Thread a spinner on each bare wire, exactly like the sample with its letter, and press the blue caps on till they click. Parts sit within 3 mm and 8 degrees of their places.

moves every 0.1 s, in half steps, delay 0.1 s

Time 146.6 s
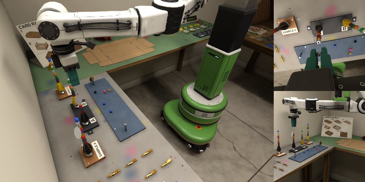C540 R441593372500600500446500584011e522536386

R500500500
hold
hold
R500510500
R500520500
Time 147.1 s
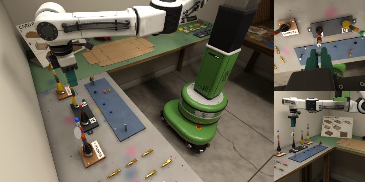C540 R440594371500600500446500584011e522536386

R501524501
R501520501
R500520500
R500522500
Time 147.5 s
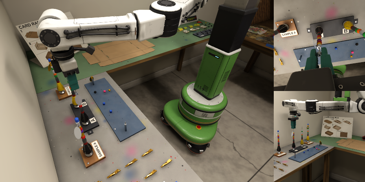C540 R440598371500600500446500584011e522539386

R500526500
R500526500e499508501
R500516500
hold
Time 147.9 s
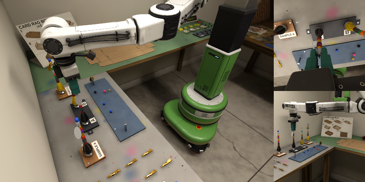C540 R440603371500600500446500584011e521542387

hold
R501502499500500500514
hold
hold
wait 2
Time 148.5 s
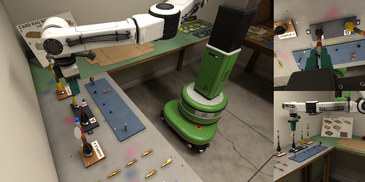C540 R440604371500600500446500584015e521541386

hold
R507498505
R518498513
R534496523500504500500
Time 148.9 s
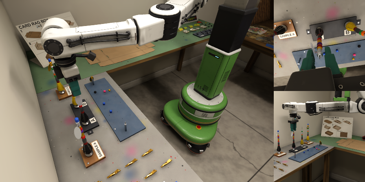C540 R441604371500600500446500584025e522542386

R550496533500512500500
R555500545500522500500e556500473
R549506556500532500500
R530512562501538499500
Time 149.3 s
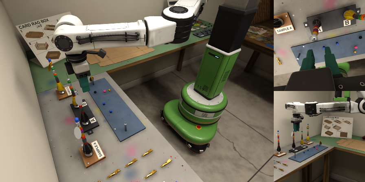C540 R450604378500600500453500588025e532542381

R509518565501540499500
R493520569501540499500
R485522569500540500500e477506510
R480524567500538500500
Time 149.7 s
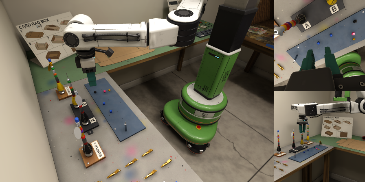C540 R453607391500600500480500598025e534544381

R477524567500538500500
R477522567500538500500
R479524566500540500500
R479524566500540500500
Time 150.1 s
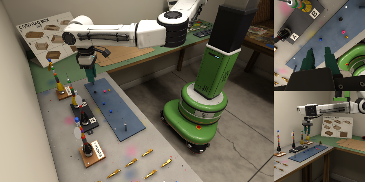C540 R448612405500600500508500600025e528547384

R479524566500538500500e464508523
R480522567500538500500e461508525
R479522566500538500500e462510527
R477524567500540500500e462514530
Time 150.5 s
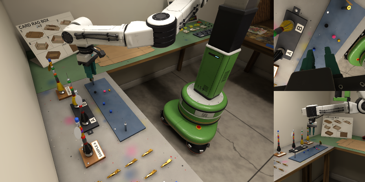C540 R444617419500600500535500594025e520549389

R479524566500540500500e461512531
R479526566500538500500e462512532
R479530563500538500500e462514535
R481538559500538500500e467520535
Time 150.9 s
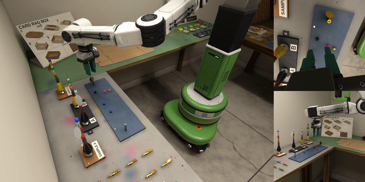C540 R439622433500600500560500580025e511552395

R485548552500538500500e472524534
R489548538501534501500e479524527
R492540521501528501500
R497526508500516500500
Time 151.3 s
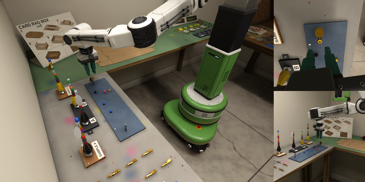C540 R435632443500600500579500561025e505556402

R500512503500506500500
hold
hold
hold
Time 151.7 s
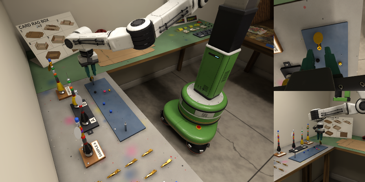C540 R435635444500600500584500555025e504558404

R501510499
R501522499
R503528500
R500524500
